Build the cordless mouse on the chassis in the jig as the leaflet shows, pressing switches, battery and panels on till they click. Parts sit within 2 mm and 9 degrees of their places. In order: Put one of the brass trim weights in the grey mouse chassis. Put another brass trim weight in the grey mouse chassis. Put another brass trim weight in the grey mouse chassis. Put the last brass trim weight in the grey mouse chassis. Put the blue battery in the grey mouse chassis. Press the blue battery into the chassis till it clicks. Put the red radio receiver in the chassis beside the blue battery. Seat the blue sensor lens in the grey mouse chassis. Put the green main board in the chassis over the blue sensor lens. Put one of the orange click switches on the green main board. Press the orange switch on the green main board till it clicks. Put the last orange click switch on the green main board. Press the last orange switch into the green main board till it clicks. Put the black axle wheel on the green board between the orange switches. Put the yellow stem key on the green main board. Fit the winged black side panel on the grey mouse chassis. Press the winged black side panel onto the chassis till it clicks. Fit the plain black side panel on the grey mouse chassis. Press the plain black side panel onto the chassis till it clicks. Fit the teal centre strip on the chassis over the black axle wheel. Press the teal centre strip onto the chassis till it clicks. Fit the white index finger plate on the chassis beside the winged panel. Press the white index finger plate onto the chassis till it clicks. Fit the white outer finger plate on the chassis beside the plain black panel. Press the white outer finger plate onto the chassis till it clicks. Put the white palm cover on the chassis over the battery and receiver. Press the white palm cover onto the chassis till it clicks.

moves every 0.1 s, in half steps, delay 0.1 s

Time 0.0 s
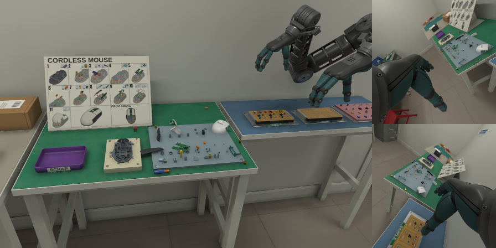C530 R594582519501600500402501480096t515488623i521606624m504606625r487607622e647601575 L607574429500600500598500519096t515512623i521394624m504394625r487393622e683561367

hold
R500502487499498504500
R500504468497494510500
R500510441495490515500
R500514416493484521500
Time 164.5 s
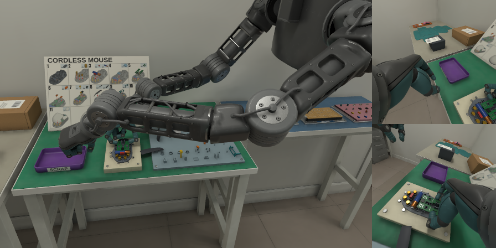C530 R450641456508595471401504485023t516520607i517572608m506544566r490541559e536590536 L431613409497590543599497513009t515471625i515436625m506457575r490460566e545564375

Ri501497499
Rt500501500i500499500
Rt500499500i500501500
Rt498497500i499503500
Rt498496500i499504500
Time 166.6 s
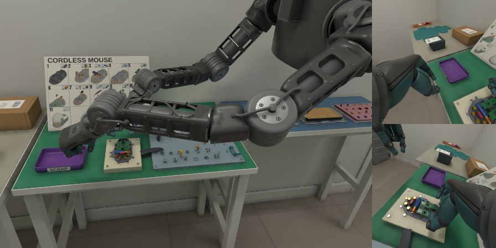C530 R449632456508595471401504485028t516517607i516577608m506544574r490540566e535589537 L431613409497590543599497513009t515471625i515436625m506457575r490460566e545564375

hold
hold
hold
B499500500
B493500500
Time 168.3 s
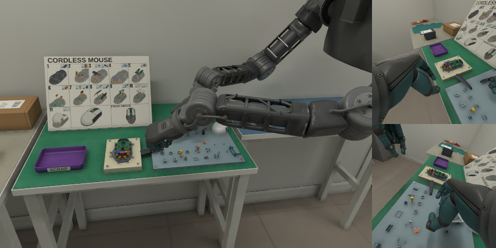C530 R504631466508595471401504485028t516517607i516577608m506544574r490540566e588589547 L485614418497590543599497513009t515471625i515436625m506457575r490460566e599564385

hold
hold
hold
hold
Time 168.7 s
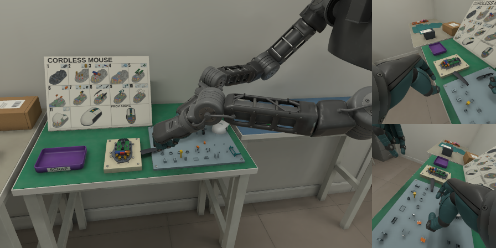C530 R508631467508595471401504485028t516517607i516577608m506544574r490540566e594589548 L490613419497590543599497513009t515471625i515436625m506457575r490460566e604564386

hold
hold
hold
hold
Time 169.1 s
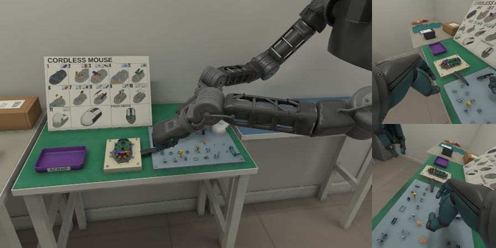C530 R508631467508595471401504485028t516517607i516577608m506544574r490540566e593589548 L490613419497590543599497513009t515471625i515436625m506457575r490460566e604564386

Lt500503500i500496501
Lt500514502i499483503
Lt499528501i499469501
Lt500536499i500465498
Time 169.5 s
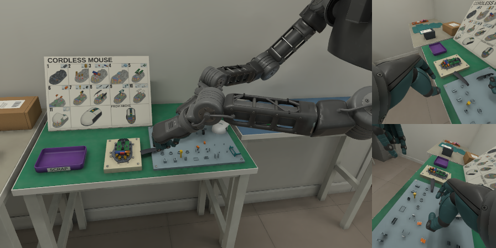C530 R508631466508595471401504485028t516517607i516577608m506544574r490540566e593589548 L490613419497590543599497513022t515478626i515426628m506457575r490460566e604564386

Lt500529497i501474496
hold
hold
hold
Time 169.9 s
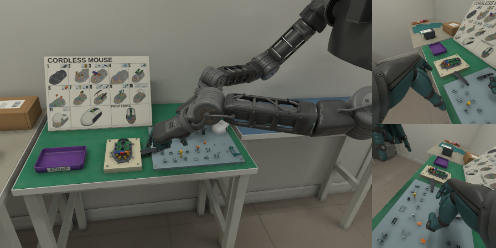C530 R508631466508595471401504485028t516517607i516577608m506544574r490540566e593589548 L490613419497590543599497513069t515510624i515396624m506457575r490460566e604564386

R497496503 L503500503493508508500t501498501i500503501
R493492508499498497500 L506500508488514517500t500489501i499512501
R488488511499496497500 L512502516482522526500i500512501
R485488514499496496500 L516502524477526528500t500487501i500511498
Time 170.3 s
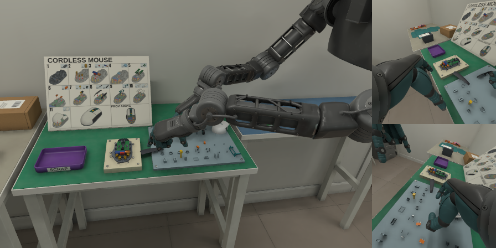C530 R508630467509595471401505484028t516517607i516577608m506544574r490540566e593589549 L490613420493592538600505507062t515507624i515404626m506457575r490460566e606565385

R485486514499496496500 L523502534474528530500i500510489
R487486515499496496500 L527504542475528528500t500496499i501512482
R487486515497496495500 L533506548473530527500t500500497i501511484
R485486514497494495500 L536510553471530527500t500496494i501510492
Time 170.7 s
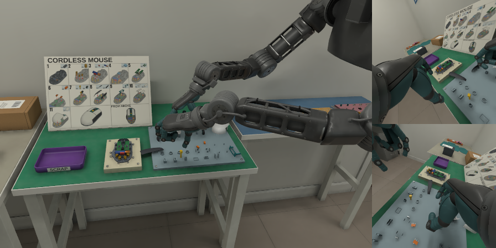C530 R505627470513595471402507481028t516517607i516577608m506544574r490540566e591587550 L494614427480595523596524485043t515496625i516420612m506457575r490460566e611568381

R485486514497494495500 L537512557469530524500t500491487i501511498
R485488514497494495500 L539514562470528522500t501489483i502512500
R485488514498494493500 L539516562468528522500t501490487i501505500
R485486514498494493500 L542522561466528521500t501490493i500504500
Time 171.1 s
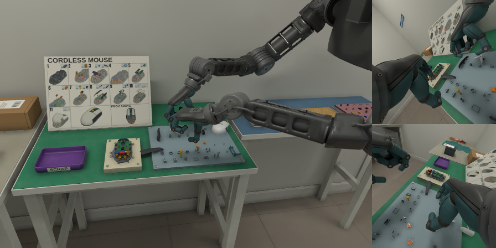C530 R503625473517594469403510477028t516517607i516577608m506544574r490540566e588585551 L500616436468594509587533463028t516487614i517431608m506457575r490460566e615572380

R485486514496492492500 L540524561465528518500t501490498i500502500
R485486514496492492500 L542530561465528518500t501491500i500501500
R485486514496492492500 L538532560464528516500t500500499i501503499m500500499r500500499
R486486512496494492500 L535538555462526515500t500499500i500501500m500499500r499500500
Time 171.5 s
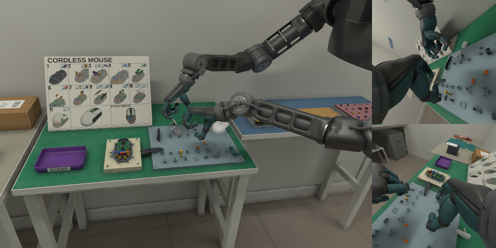C530 R499622476525592468405515471028t516517607i516577608m506544574r490540566e585581551 L509621449454589492571531436014t517475607i518435608m506457575r490460566e618576382

R488490511495494494500 L531542549462526515500t500498499
R491492508 L529550542460526513500r500500501
R497496503499498497500 L523554534459524510500
L518556524459522510500t500498499i500502499m500500499r501500499
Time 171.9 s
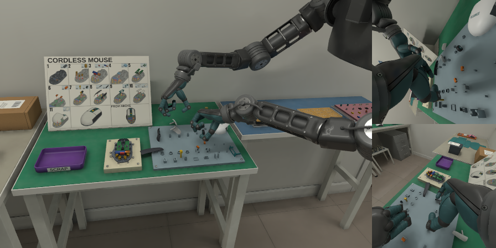C530 R498620478529590467407518468028t516517607i516577608m506544574r490540566e582579550 L514629458445581480557519420012t517473606i518436608m506456574r490460566e617579386

R500500500 L510548516468518509500t501498500i500499500m500501500r500501500
L506540508475512505500r500501500e489500515
L501522503487506502500t500499501m500500501r500500501
hold
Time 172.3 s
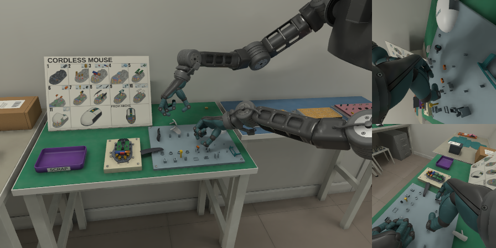C530 R498620478529590467407518467028t516517607i516577608m506544574r490540566e582579550 L517639461437571468545500411010t518471606i518435608m506457574r490460566e616580391

hold
Li500501500
hold
L500506500
L500514500500498500500
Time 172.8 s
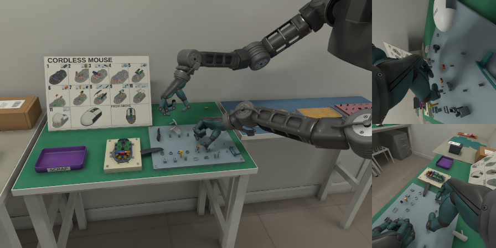C530 R497620478529590467407518467028t516517607i516577608m506544574r490540566e582579550 L517639461436570468544500410010t517471607i518435608m506456575r490460567e615580391

L499522502
L499524502500498500500
L498518499500498500500
L500510500
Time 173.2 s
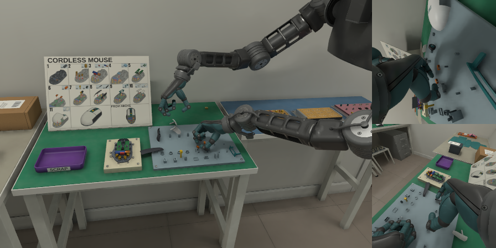C530 R497620478529590467407518467028t516517607i516577608m506544574r490540566e582579550 L516644461437571467546500411010t517471607i518435608m506456575r490460567e616581393

hold
hold
L500500500
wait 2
L498500499
hold
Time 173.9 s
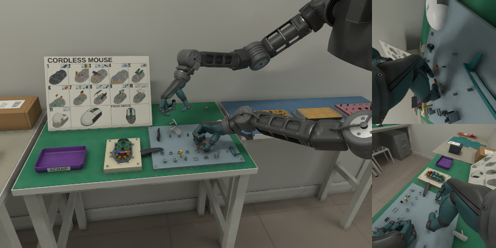C530 R497620478529590467407518467028t516517607i516577608m506544574r490540566e582579550 L516644461437571467546500411010t517471607i518435608m506456575r490460567e616582394

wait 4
L500502500
L500504500
L500506500
L500504500
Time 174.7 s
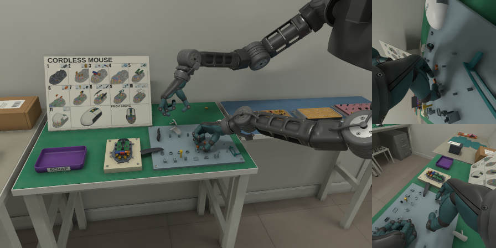C530 R497620478529590467407518467028t516517607i516577608m506544574r490540566e582579550 L516645461437571467546500411010t517471607i518435608m506456575r490460567e616582394

L500500500
Lt501500500
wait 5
L500498500
hold
hold
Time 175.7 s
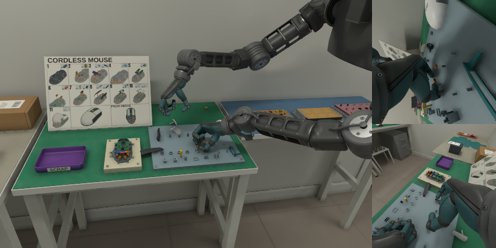C530 R497620478529590467407518467028t516517607i516577608m506544574r490540566e582579550 L516645461437571467546500411009t518471606i518436608m506456575r490460567e616582394

hold
Lt500495500i501505500
hold
Li501505500
Lt500498500i500505500
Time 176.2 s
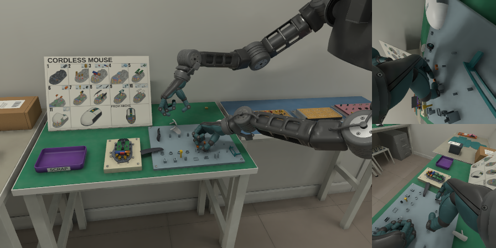C530 R497620478529590467407518467028t516517607i516577608m506544574r490540566e582579550 L516645461437571467546500411005t518467606i518439608m506456575r490460567e616582394

Li500505500
Lt500502500i500501500
Lt500500498i500501498m500500499r500500498
Lt500499498i500502498m500500497r500500497
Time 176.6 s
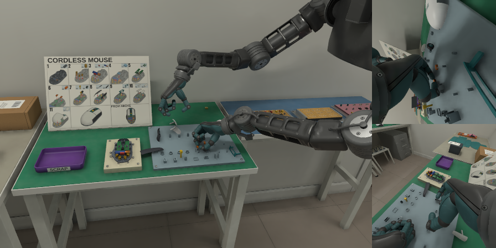C530 R497620478529590467407518467028t516517607i516577608m506544574r490540566e582579550 L516645461437571467546500411003t518467607i519442608m506456575r490460567e616582394

Lt500497498i500504498
Lm500500497r500500497
Lm500500497r500500497
Lm500500497
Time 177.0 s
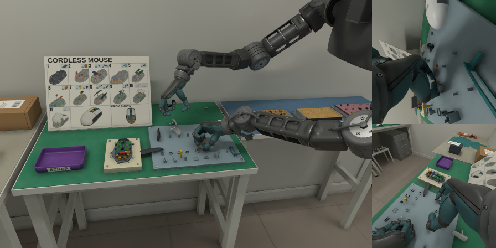C530 R497620478529590467407518467028t516517607i516577608m506544574r490540566e582579550 L516645461437571467546500411002t518466606i518443608m506456572r490460563e616582394

Lt500498499m500500497r500499497
L500500500m500500497
L500486500
L501472498504498499500
L501466496524490497500
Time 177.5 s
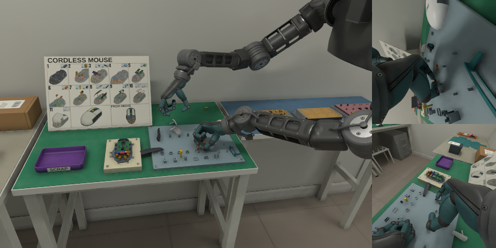C530 R497620478529590467407518467028t516517607i516577608m506544574r490540566e582579550 L516644461437571467546500411001t518466606i518443608m506456567r490459560e616582393

L503470490546482493500
L510476486559478491500
L514478481560476489500
L517482478559474487500
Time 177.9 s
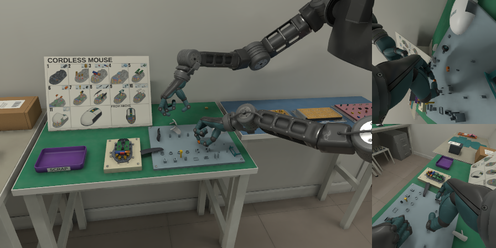C530 R497620478529590467407518467028t516517607i516577608m506544574r490540566e582579550 L517638461442578478553516417001t518466606i518443608m506456567r490459559e621583389

L520484477559472485500
L525490474558472482500
L528494471555472479500
L526496470553472477500
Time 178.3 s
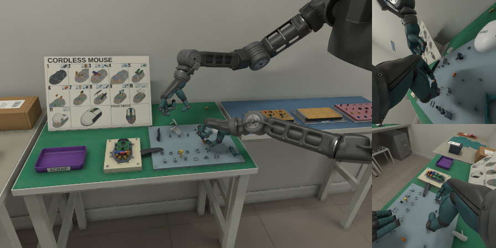C530 R497620478529590467407518467028t516517607i516577608m506544574r490540566e582579550 L521635457451587503570541441001t518466606i518443608m506456567r490459559e632588385

L526498470554472473500
L525502472553472470500
L525504472551472470500
L522510476548472467500
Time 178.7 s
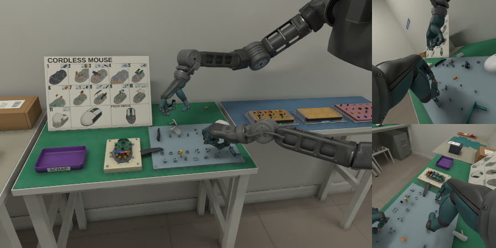C530 R497620478529590467407518467028t516517607i516577608m506544574r490540566e582579550 L527634452464589529586544473001t518466606i518443608m506456567r490459559e641591383

L519514479547474464500e519498487
L514516481548476460500
L510518482543476461500
L505516489535480467500
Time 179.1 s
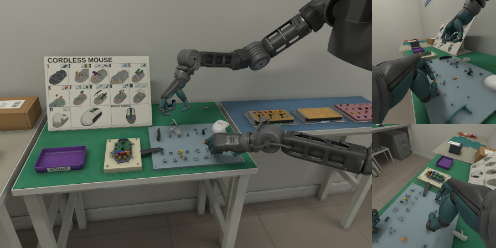C530 R497620478529590467407518467028t516517607i516577608m506544574r490540566e582579550 L532636448476582552596526503001t518466606i518443608m506456567r490459559e645591381

L504514495525486474500
L499506497515494486500
hold
L500502500
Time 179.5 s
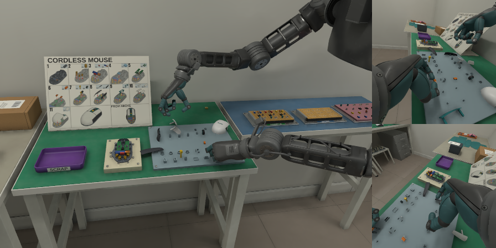C530 R497620478529590467407518467028t516517607i516577608m506544574r490540566e582579550 L533639447485571569598502519001t518466606i518443608m506456567r490459559e645591380

hold
hold
hold
L500502500502500494500
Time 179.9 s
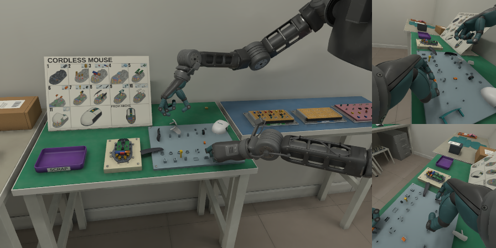C530 R497620478529590467407518467028t516517607i516577608m506544574r490540566e582579550 L533639447486571569598502519001t518466606i518443608m506456567r490459559e645591380

L500506500503500490500
hold
L500504500
hold
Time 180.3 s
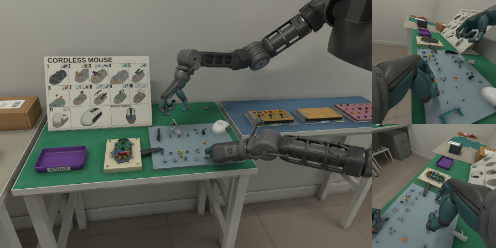C530 R497620478529590467407518467028t516517607i516577608m506544574r490540566e582579550 L533640447489571570598497519001t518466606i518443608m506456567r490459559e644590380

L500504500
hold
hold
hold
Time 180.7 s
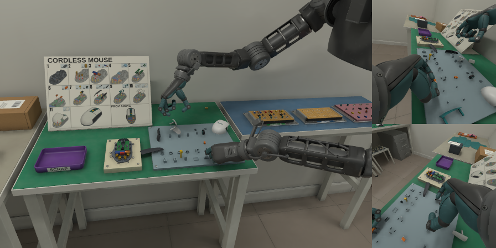C530 R497620478529590467407518467028t516517607i516577608m506544574r490540566e582579550 L533640447489571570598497519001t518466606i518443608m506456567r490459559e644590380

L500502500
L500504500
hold
hold
hold
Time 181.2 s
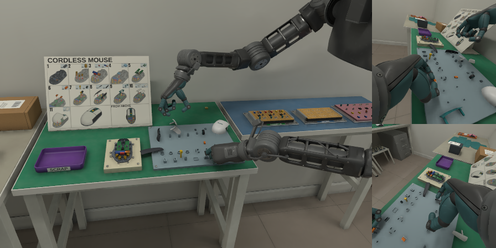C530 R497620478529590467407518467028t516517607i516577608m506544574r490540566e582579550 L533641447489571570598497519001t518466606i518443608m506456567r490459559e644590380

Lt500499499i500502499
Lt501500500i500501500
Lt500502500i500498500
Lt500503500
Lt500502500i500496500m500500501r500500501
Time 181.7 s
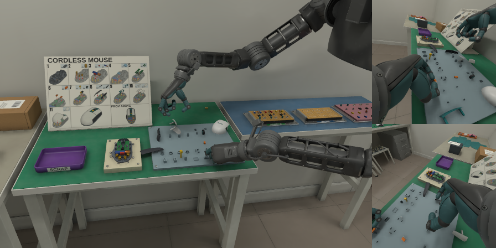C530 R497620478529590467407518467028t516517607i516577608m506544574r490540566e582579550 L533641447489571570598497519002t518466606i518443608m506456567r490459559e644590380

Lt499500500m500500504r500501503
L500496500t500499500m500500505r500501505
L500488500m500500505r500501505
L500478500m500500504
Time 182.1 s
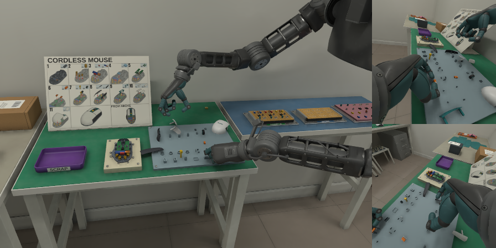C530 R497620478529590467407518467028t516517607i516577608m506544574r490540566e582579550 L533640447489571570598497519005t518468606i518439608m506456571r490460563e644590380

L498466499
L498468499r500500501
hold
hold
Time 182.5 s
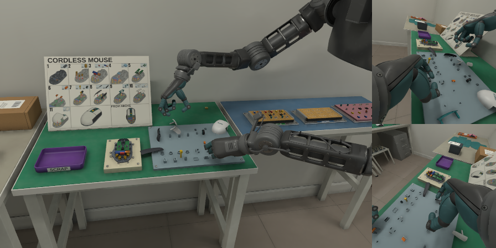C530 R497620478529590467407518467028t516517607i516577608m506544574r490540566e582579550 L533634447489571570598497519005t518468606i518439608m506456574r490460566e644590379

hold
L500500500
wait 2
R506504500502498501500
R519510500503496503500
R534516498506494506500e527526508
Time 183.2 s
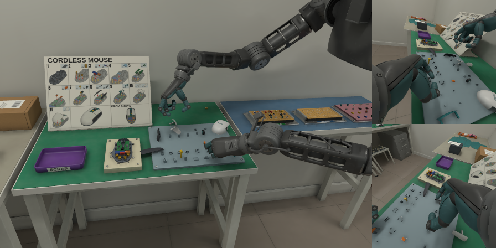C530 R498620478529590467407518467028t516517607i516577608m506544574r490540566e582579550 L533634447489571570598497519005t518468606i518439608m506456574r490460566e644590379

R547520498508492509500e537536507
R557522499509490511500e548542509
R566522504510488514500e556544515
R575520509514488517500e566546518
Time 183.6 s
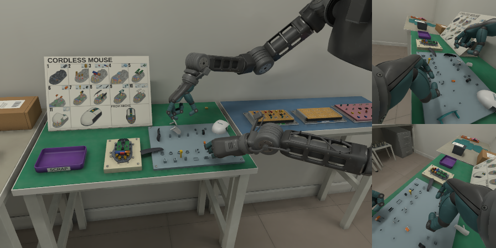C530 R506624478526593473408515463028t516517607i516577608m506544574r490540566e589585552 L533634447489571570598497519005t518468606i518439608m506456574r490460566e644590379

R580514512514490517500e573546521
R583506517513490519500e579544521
R581496523513492519500e583540522
R580488527512496521500e585534522
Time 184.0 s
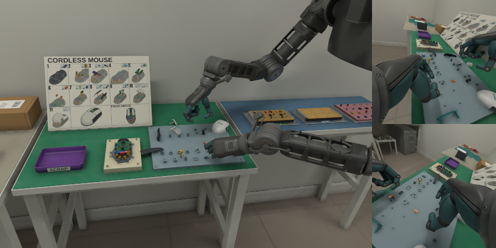C530 R519626480517597482410508458028t516517607i516577608m506544574r490540566e604595557 L533634447489571570598497519005t518468606i518439608m506456574r490460566e644590379

R577482530511498518500e583528524
R570478532509498518500e577520522
R561474532510500516500e569514519
R552474529508502513500e560510515
